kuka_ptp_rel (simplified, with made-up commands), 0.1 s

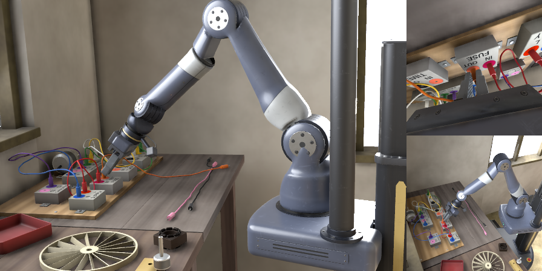R joints -3 40 90 39 17 -48, 639 75 68, 58 22 -79, -30 95 5, 11. Torso joints 428. Base. Camera -314 1203 458, 48 -86 -20, -88 -48 -4

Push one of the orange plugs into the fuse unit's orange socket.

PTP_REL {A1 -0.08, A2 -0.01, A3 -0.04, A4 -0.69, A5 -0.03, A6 0.66}
GRIP(23.6)
